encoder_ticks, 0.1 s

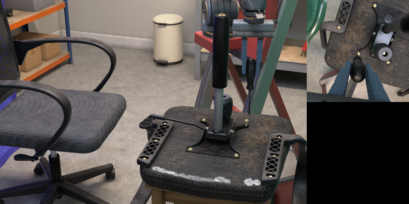R joints -72 13 111 0 55 -169, 253 486 841, 0 1 -100, 87 -49 -1, 33. Torso joints 435. Camera 1140 1846 1443, -34 -85 -41, -93 38 -2
1226,2197,3309,2051,2677,130,33,435

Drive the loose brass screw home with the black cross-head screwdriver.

1227,2198,3309,2049,2676,132,23,435
